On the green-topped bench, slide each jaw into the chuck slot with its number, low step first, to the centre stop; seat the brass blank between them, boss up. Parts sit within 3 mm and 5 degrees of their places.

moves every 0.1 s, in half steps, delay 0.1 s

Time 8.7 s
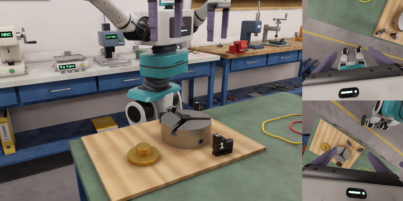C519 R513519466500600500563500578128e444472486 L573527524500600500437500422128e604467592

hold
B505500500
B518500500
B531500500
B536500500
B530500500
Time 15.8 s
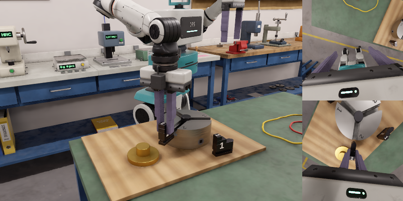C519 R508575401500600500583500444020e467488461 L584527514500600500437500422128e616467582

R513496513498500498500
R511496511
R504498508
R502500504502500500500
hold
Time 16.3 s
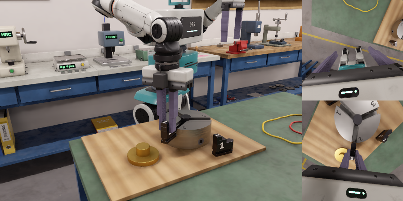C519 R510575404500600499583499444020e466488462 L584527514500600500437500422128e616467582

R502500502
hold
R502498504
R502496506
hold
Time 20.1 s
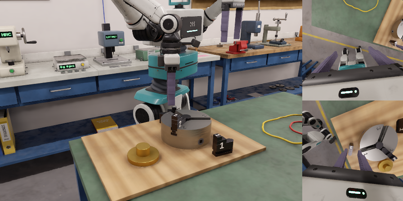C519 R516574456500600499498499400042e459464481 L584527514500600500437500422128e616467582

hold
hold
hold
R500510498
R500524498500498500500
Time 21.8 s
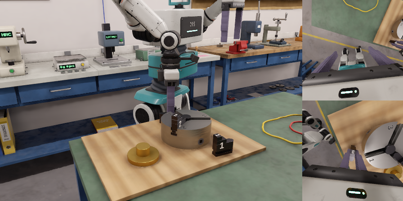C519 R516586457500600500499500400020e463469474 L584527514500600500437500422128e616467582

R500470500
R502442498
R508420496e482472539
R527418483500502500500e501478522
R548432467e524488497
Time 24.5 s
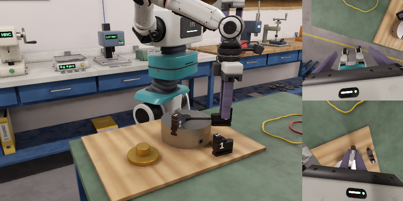C519 R555576426499600500494500400020e495479460 L584527514500600500437500422128e616467582

hold
R496502500
hold
R496498500
R496496500
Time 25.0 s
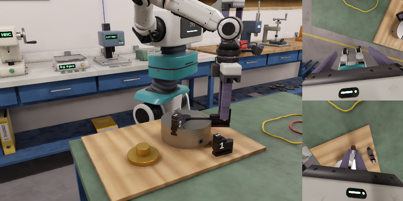C519 R555576426499600500494500400020e495479460 L584527514500600500437500422128e616467582

hold
R498496500
hold
hold
R486496501
R472496501
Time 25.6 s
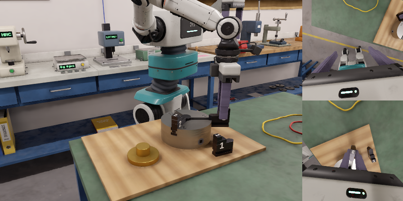C519 R554576426499600500494500400020e493479460 L584527514500600500437500422128e616467582

R460496502
R454496502
R456498504
R462498504
R474498501
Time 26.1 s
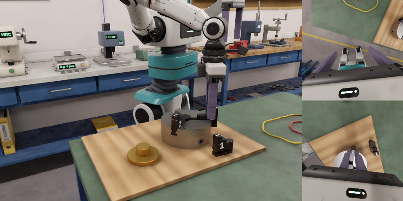C519 R543576427500600500494500400020e482479461 L584527514500600500437500422128e616467582

R486500501502500500522
hold
R498500500500500502500
hold
hold
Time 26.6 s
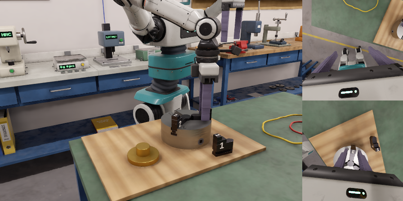C519 R540576427499600500494500400042e481479461 L584527514500600500437500422128e616467582

hold
R500488500
R502474500500500498500
R504458494500498498500
R503452482500494500500
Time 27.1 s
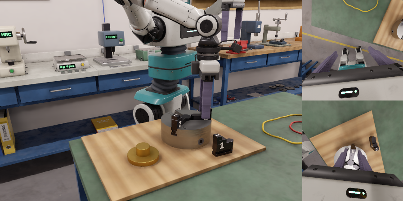C519 R540572427500600500494500400042e479478462 L584527514500600500437500422128e616467582

R512460455500480500500
R520476431500466500500
R524494417500460500500
R524510415500458500500
R518532431498466500500
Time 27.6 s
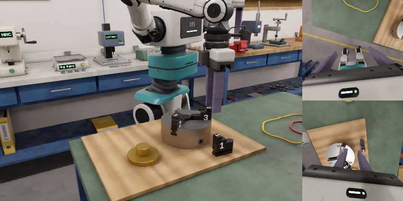C519 R545565410500600501520501402042e492483458 L584527514500600500437500422128e616467582

R511546451498476500500
R507542474498488500500
R503530490
R500514498
hold
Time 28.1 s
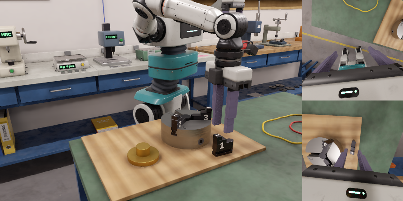C519 R547574401500600501535501406042e499490456 L584527514500600500437500422128e616467582

R500502500
hold
R500500500
hold
R500504500
R500516500
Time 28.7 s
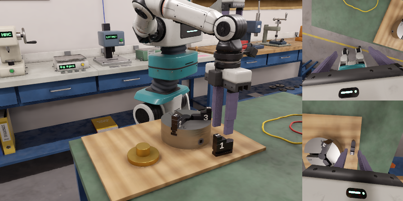C519 R547575401500600500535500406042e499490456 L584527514500600500437500422128e616467582

R500532500
R500546500
R502544500
R500532500
R500518500498498498460
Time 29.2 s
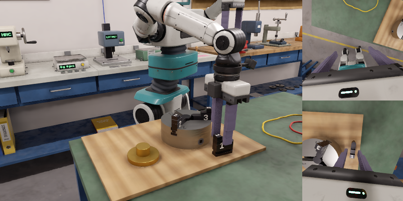C519 R547584401500600500535500406042e500494455 L584527514500600500437500422128e616467582

R500508500
R500502500500500500500
hold
hold
hold
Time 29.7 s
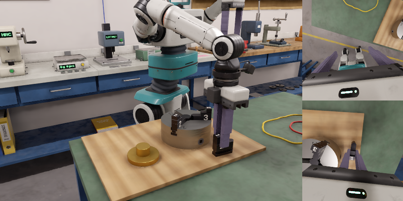C519 R547586401500600500535500406020e500494455 L584527514500600500437500422128e616467582

hold
R500488500
R500470502500502500500
R498440504500506500500
R495416510500512500500
R487406523500524500500
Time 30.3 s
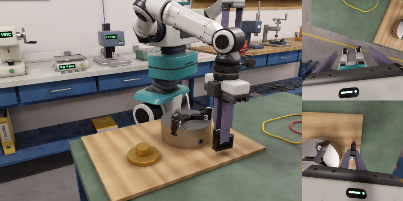C519 R547577402500600500532500405020e497488456 L584527514500600500437500422128e616467582

R478410535500536500500e451452519
R469422550500546500500e435454523
R459434564502554498500e425454530
R452450575500558496500e410462537
R448464581500560494500
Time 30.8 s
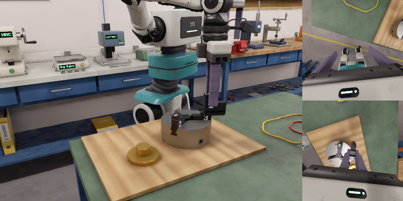C519 R539556415501600499492499400020e478475464 L584527514500600500437500422128e616467582

R446480585502558494500
R447490587502558496500
R447500589504558500500
R449506589506558502500
R448516585506558506500
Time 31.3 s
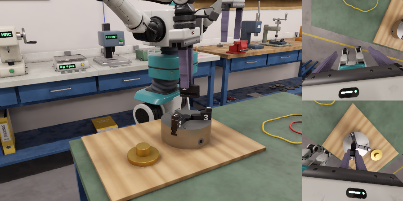C519 R522554441504600498435501424020e454474476 L584527514500600500437500422128e616467582

R448528579506556508500
R455544566504546506500e478480537
R465556552502534502500e485486527
R478564531502522500500e498498506
R491566513502512500500
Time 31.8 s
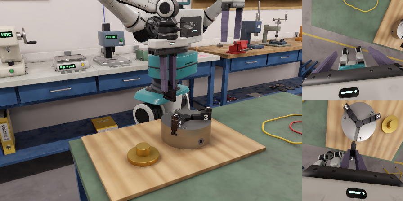C519 R512565456500600500412500453020e448470484 L584527514500600500437500422128e616467582

R498550500
R502528496
R502510498
hold
hold
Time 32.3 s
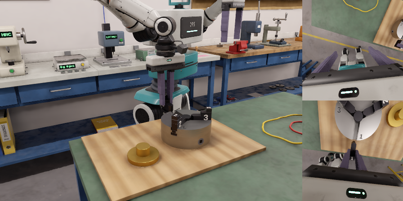C519 R512575456500600500410500456020e450473481 L584527514500600500437500422128e616467582

hold
R504498492
R507498486498502500500
R507498488
R506498494
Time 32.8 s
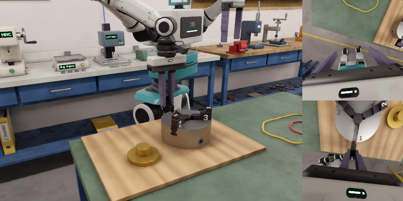C519 R513575454500600500410500456020e451473479 L584527514500600500437500422128e616467582

R502498496
R502500496
R502502496
hold
R502498498
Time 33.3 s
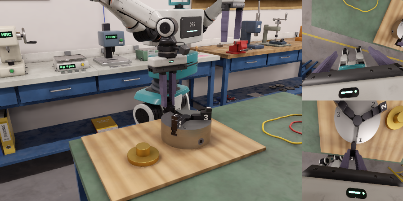C519 R513576454500600499410500456020e451474479 L584527514500600500437500422128e616467582

R502496496
hold
hold
hold
R507498488
R513498475
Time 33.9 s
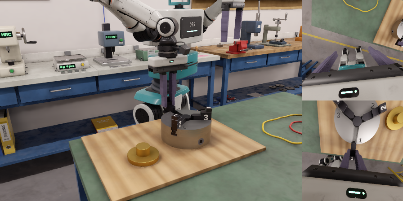C519 R514576453500600500410500456020e452475478 L584527514500600500437500422128e616467582

R518498465
R520496459
R520496461
R518498467
R511498477
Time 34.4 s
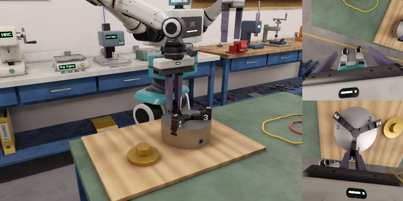C519 R519576443500600500410500456020e456479471 L584527514500600500437500422128e616467582

R505498488500500500522
hold
hold
R500500500
hold
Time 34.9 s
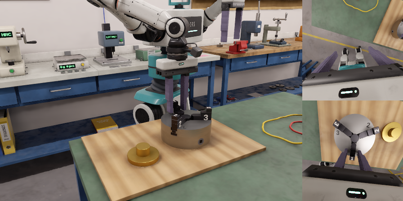C519 R520576440500600500410500456042e457479470 L584527514500600500437500422128e616467582

hold
hold
R500488500
R498474498500498500503
R493460490
R485454479500500500510
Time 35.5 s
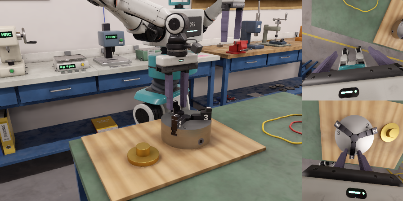C519 R519570439500600500410500456045e456478472 L584527514500600500437500422128e616467582

R470462456
R454476432500500500506
R448488421
R446496417500500500507
R444502417
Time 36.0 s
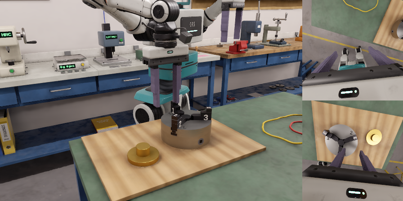C519 R507564421501600500410501456065e453481472 L584527514500600500437500422128e616467582

R446510419
R448522421
R450538425
R461556442
R476566461
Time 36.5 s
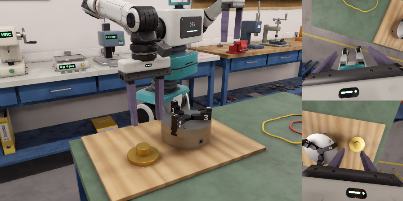C519 R494572402501600501410501456065e457491465 L584527514500600500437500422128e616467582

R489554479
R498536492
R502516498
hold
R500500500
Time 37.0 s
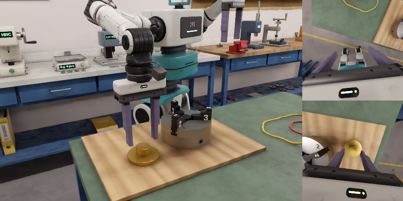C519 R492581399500600500410500456065e458494463 L584527514500600500437500422128e616467582

hold
R500502500
R500508500
R500516500
R500528500
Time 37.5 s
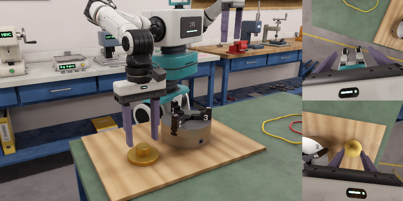C519 R492583399500600500410500456065e458495463 L584527514500600500437500422128e616467582

R502538500
R502532500
R500520498500502500460
R500510498500502500460
R500504500500500500460
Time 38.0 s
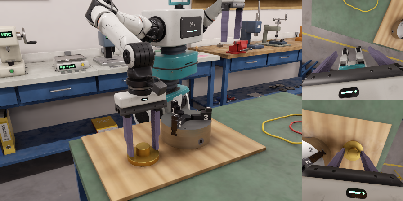C519 R492590399500600500410500456063e460497462 L584527514500600500437500422128e616467582

R500502500500500500460
R500502500500500500460
hold
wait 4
R500488500
R500470500
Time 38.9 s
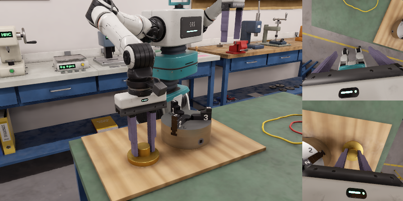C519 R492590399500600500410500456040e459497462 L584527514500600500437500422128e616467582

R504438502
R510408505
R521392515
R531394524
R544412538
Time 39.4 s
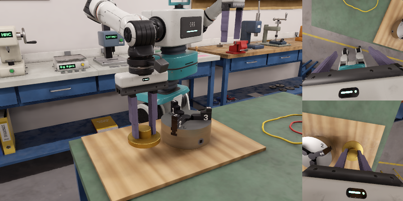C519 R495571401500600500410500456040e458488466 L584527514500600500437500422128e616467582

R557432551
R569454560
R576472564
R578486566
R576494564
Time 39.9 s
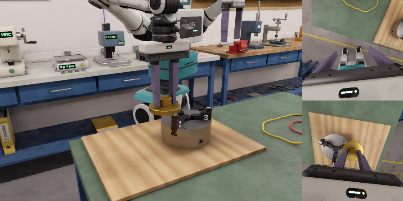C519 R513559416500600500410500456040e461478469 L584527514500600500437500422128e616467582

R565506557
R553516547
R529520526
R510516507
R500506500
